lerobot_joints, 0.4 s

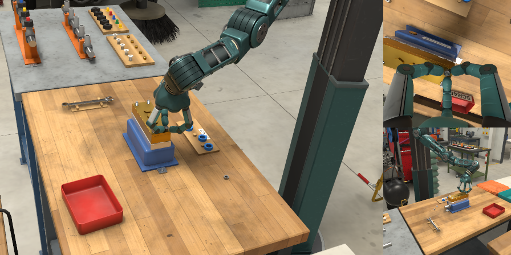R joints -47 51 37 -40 -114 -57, 484 303 116, 8 -11 -99, -11 99 -12, 17, tips 0 -17 137, 15 9 137, -14 8 137. Torso joints 812. Base. Camera 582 1321 807, -14 -82 -55, -99 10 9
{"j1.pos": -46.6, "j2.pos": 51.0, "j3.pos": 37.3, "j4.pos": -40.5, "j5.pos": -114.0, "j6.pos": -57.0, "grip.pos": 12, "thumb_x.pos": 0.0, "thumb_y.pos": -17.0, "thumb_z.pos": 136.5, "index_x.pos": 15.0, "index_y.pos": 8.7, "index_z.pos": 136.8, "middle_x.pos": -14.5, "middle_y.pos": 8.4, "middle_z.pos": 136.5, "t1.pos": 812.4, "forward.pos": 0.0, "left.pos": 0.0, "turn_left.pos": 0.0}

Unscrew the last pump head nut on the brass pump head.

{"j1.pos": -46.5, "j2.pos": 52.2, "j3.pos": 34.6, "j4.pos": -39.5, "j5.pos": -113.7, "j6.pos": -54.9, "grip.pos": 12, "thumb_x.pos": 0.0, "thumb_y.pos": -17.0, "thumb_z.pos": 136.5, "index_x.pos": 14.9, "index_y.pos": 8.6, "index_z.pos": 136.9, "middle_x.pos": -14.4, "middle_y.pos": 8.1, "middle_z.pos": 136.6, "t1.pos": 812.3, "forward.pos": -0.1, "left.pos": 0.0, "turn_left.pos": 0.0}
